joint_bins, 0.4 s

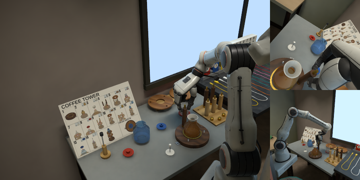R joints 50 20 100 7 94 -150, 449 -278 158, -1 1 -100, 50 87 0, 12, tips 21 43 177, 22 89 179, 10 63 98, -14 58 88, -31 57 79. Torso joints 396. Base. Camera -84 663 935, 59 -62 -52, -75 -66 -7

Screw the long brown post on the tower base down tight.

128 128 128 128 128 128 4 113 134 128 143 121 128 128 128 128 128 128 128 128 128 128 128 128 128 128
